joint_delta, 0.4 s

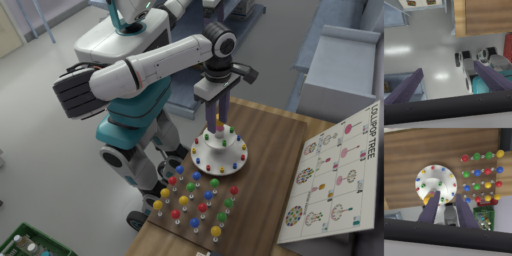R joints 135 36 -113 96 -55 92 72, 433 -178 262, 0 0 -100, -32 -95 0, 39. L joints 138 76 -93 132 129 -113 64, 250 300 259, 0 0 -100, 0 -100 0, 128. Torso joints 356. Base. Camera 612 -690 823, -31 61 -73, 92 40 -6

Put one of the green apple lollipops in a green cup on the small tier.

R439557538520436516141500 B500500500
